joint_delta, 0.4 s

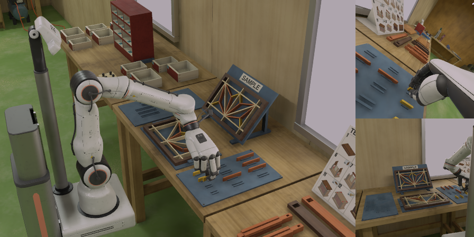R joints -2 -4 124 -70 76 87, 493 -140 50, 2 -11 -99, 13 -99 11, 0, tips 21 57 175, 33 78 177, 10 78 178, -14 58 82, -30 58 74. Torso joints 329. Base. Camera -161 -1535 1233, 30 80 -51, 93 -36 -2

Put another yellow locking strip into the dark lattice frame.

R365396573512459482500t503526489i498486494m498485492r499502497l500501498 B500500500
